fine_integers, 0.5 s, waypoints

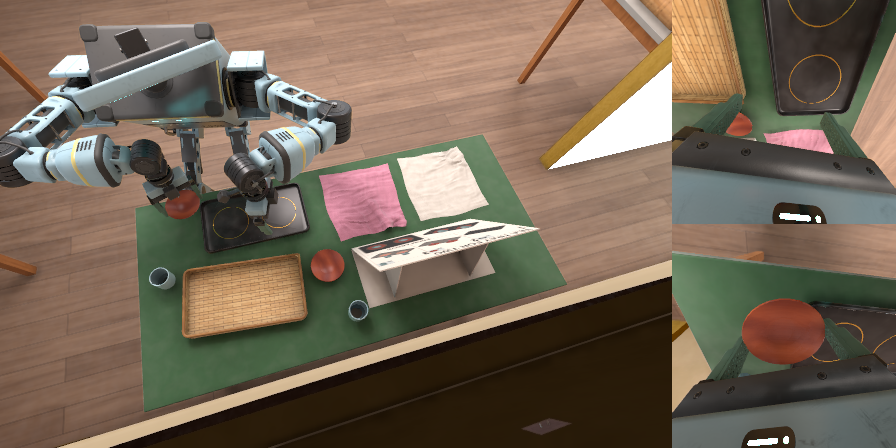R 425 11 74, 14 8 -99, -49 87 0, 101. L 509 292 142, 2 15 -99, -99 13 0, 110. Base. Camera 933 406 999, -40 8 -91, 9 99 4
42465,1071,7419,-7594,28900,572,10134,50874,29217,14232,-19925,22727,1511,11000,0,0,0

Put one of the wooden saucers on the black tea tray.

42467,1046,7421,-7594,28902,574,8200,50873,29198,14230,-19925,22729,1509,11000,1600,8219,-640
